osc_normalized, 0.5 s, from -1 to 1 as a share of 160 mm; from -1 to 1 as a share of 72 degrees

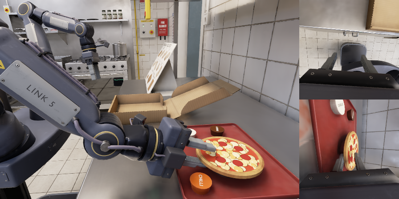R 641 -325 924, 90 17 -39, 39 7 92, 30. L 282 219 1001, 14 -14 -98, -1 -99 14, 71. Base. Camera 511 -633 1170, 4 94 -33, 100 -5 -4

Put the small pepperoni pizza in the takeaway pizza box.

[-0.004, -0.005, 0.077, 0.020, -0.093, -0.001, 0.59, 0.000, 0.000, 0.000, 0.000, 0.000, 0.000, -0.29, 0.000, 0.000, 0.000]
